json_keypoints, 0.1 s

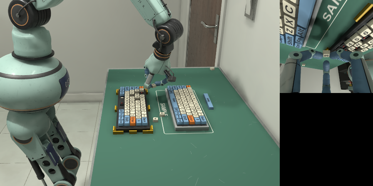R 459 -131 59, -20 36 -91, -98 -4 20, 19, tips 0 -19 132, 15 9 133, -14 8 132. Base. Camera 380 -1203 540, 3 90 -43, 100 -3 0
{"arm": {"points": [483.3, -174.0, 169.0, 478.2, -130.5, 55.6, 440.2, -132.2, 63.3], "thumb": [0.0, -18.6, 132.3], "index": [15.2, 8.8, 132.8], "middle": [-13.9, 7.9, 131.5]}, "base": [0.0, 0.0, 0.000]}

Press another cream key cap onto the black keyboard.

{"arm": {"points": [440.5, -198.3, 164.0, 450.5, -155.5, 50.8, 416.1, -144.1, 58.1], "thumb": [0.0, -17.6, 131.4], "index": [14.4, 7.3, 132.2], "middle": [-13.7, 7.9, 131.6]}, "base": [0.0, -0.2, 0.000]}
